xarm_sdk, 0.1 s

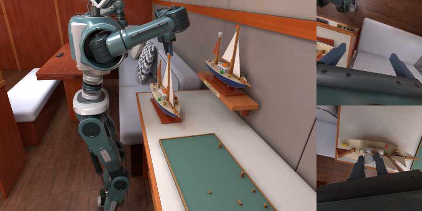R 405 76 339, 24 6 -97, 36 -93 3, 26. L 174 458 360, 1 -1 -100, 0 100 -1, 110. Base. Camera 49 -1125 629, 22 87 -44, 97 -23 2
right.set_servo_cartesian([405.4, 75.6, 338.8, 178.0, -13.9, 21.4])
right.set_gripper_position(204)
left.set_servo_cartesian([173.9, 457.8, 360.1, -179.4, 0.3, 180.0])
left.set_gripper_position(850)
base.move(0.0, 0.0, 0.0)

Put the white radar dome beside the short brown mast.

right.set_servo_cartesian([380.8, 133.5, 338.8, 178.0, -13.9, 29.4])
right.set_gripper_position(1)
left.set_servo_cartesian([173.7, 457.7, 360.1, -179.3, 0.3, 180.0])
base.move(0.0, -0.2, 0.0)
